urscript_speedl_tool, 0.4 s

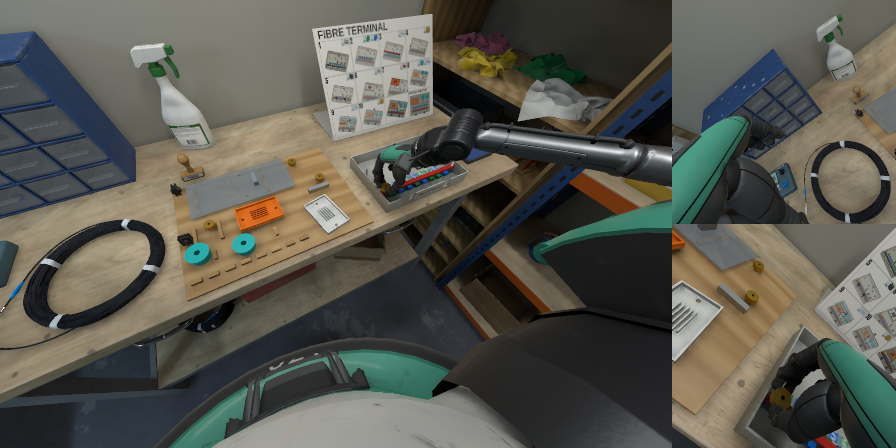R 134 408 405, -1 100 -1, -56 0 83, 16, tips 14 31 123, 24 61 125, 6 64 125, -10 40 59, -21 40 54. L -462 63 133, 1 100 0, 45 0 -89, 96, tips 15 12 123, 21 -106 124, 4 -106 125, -13 -107 122, -28 -104 102. Base. Head -18 52. Camera 1364, 1 82 57, 100 -2 0

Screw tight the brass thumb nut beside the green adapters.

speedl(in_tool([-0.003, 0.005, 0.002, 0.01, 0.01, 1.82]), a=5) # right
rq_move(250) # right
set_thumb([0.001, -0.018, 0.003]) # right
set_index([0.002, 0.009, 0.003]) # right
set_middle([-0.001, 0.010, 0.004]) # right
set_ring([0.000, 0.004, -0.007]) # right
set_little([0.000, 0.001, -0.003]) # right
speedl(in_tool([0.000, 0.000, 0.000, 0.00, 0.00, 0.00]), a=5) # left
rq_move(0) # left
set_thumb([0.000, 0.000, 0.000]) # left
set_index([0.000, 0.000, 0.000]) # left
set_middle([0.000, 0.000, 0.000]) # left
set_ring([0.000, 0.000, 0.000]) # left
set_little([0.000, 0.000, 0.000]) # left
set_base([0.000, 0.000, 0.000])
set_head([0.00, 0.00])
